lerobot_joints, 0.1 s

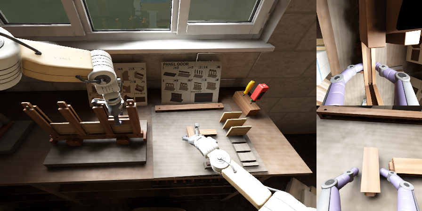R joints 15 11 -37 71 9 -42 119, 510 -194 29, 67 4 -74, 6 -100 1, 47, tips 0 -32 146, 0 31 147. L joints 104 8 -128 77 -57 11 -17, 488 175 222, 16 4 -99, 99 2 16, 19, tips 0 17 145, 0 -18 145. Torso joints 665. Base. Head 0 46. Camera 96 -1 715, 69 0 -72, 0 -100 0
{"right_j1.pos": 15.4, "right_j2.pos": 10.6, "right_j3.pos": -37.0, "right_j4.pos": 71.0, "right_j5.pos": 8.6, "right_j6.pos": -41.6, "right_j7.pos": 118.6, "right_grip.pos": 37, "right_thumb_x.pos": 0.0, "right_thumb_y.pos": -32.2, "right_thumb_z.pos": 146.1, "right_index_x.pos": 0.0, "right_index_y.pos": 31.0, "right_index_z.pos": 146.6, "left_j1.pos": 104.0, "left_j2.pos": 7.5, "left_j3.pos": -127.6, "left_j4.pos": 77.4, "left_j5.pos": -56.7, "left_j6.pos": 11.0, "left_j7.pos": -17.1, "left_grip.pos": 15, "left_thumb_x.pos": 0.0, "left_thumb_y.pos": 17.5, "left_thumb_z.pos": 145.4, "left_index_x.pos": 0.0, "left_index_y.pos": -18.0, "left_index_z.pos": 144.8, "t1.pos": 664.8, "forward.pos": 0.0, "left.pos": 0.0, "turn_left.pos": 0.0, "pan.pos": -0.1, "tilt.pos": 45.8}

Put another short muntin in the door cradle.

{"right_j1.pos": 15.3, "right_j2.pos": 10.7, "right_j3.pos": -36.8, "right_j4.pos": 70.9, "right_j5.pos": 8.4, "right_j6.pos": -41.5, "right_j7.pos": 118.7, "right_grip.pos": 30, "right_thumb_x.pos": 0.0, "right_thumb_y.pos": -27.2, "right_thumb_z.pos": 146.1, "right_index_x.pos": 0.0, "right_index_y.pos": 26.7, "right_index_z.pos": 146.6, "left_j1.pos": 103.8, "left_j2.pos": 7.5, "left_j3.pos": -127.7, "left_j4.pos": 77.4, "left_j5.pos": -56.7, "left_j6.pos": 10.9, "left_j7.pos": -17.1, "left_grip.pos": 3, "left_thumb_x.pos": 0.0, "left_thumb_y.pos": -13.6, "left_thumb_z.pos": 129.0, "left_index_x.pos": 0.0, "left_index_y.pos": 25.8, "left_index_z.pos": 114.9, "t1.pos": 664.7, "forward.pos": 0.2, "left.pos": -0.1, "turn_left.pos": 0.0, "pan.pos": -0.1, "tilt.pos": 45.8}
